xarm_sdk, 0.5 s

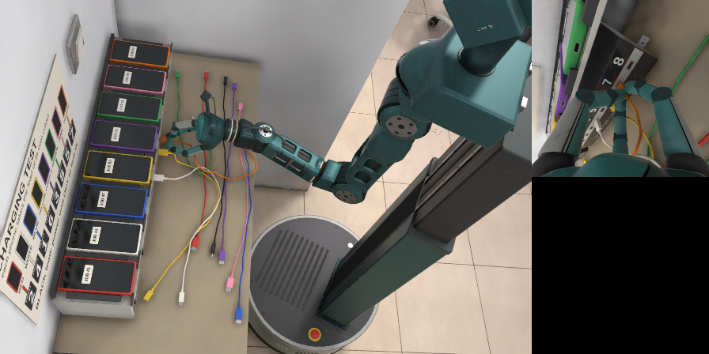R 567 99 66, 80 36 -48, -45 -17 -88, 4, tips 0 1 145, 14 8 152, -13 7 151. Base. Camera 205 733 1228, 7 -49 -87, -89 -41 17
arm.set_servo_cartesian([567.3, 98.7, 66.0, -118.9, 1.7, -66.7])
arm.set_gripper_position(24)
arm.move_thumb(0.0, 1.0, 144.6)
arm.move_index(13.6, 7.9, 152.1)
arm.move_middle(-12.5, 7.2, 151.4)
base.move(0.0, 0.0, 0.0)

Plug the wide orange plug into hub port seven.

arm.set_servo_cartesian([573.5, 101.8, 66.8, -118.7, 1.7, -66.7])
arm.set_gripper_position(25)
arm.move_thumb(0.0, 4.3, 142.6)
arm.move_index(-12.2, -7.0, 135.2)
arm.move_middle(11.2, -6.6, 135.6)
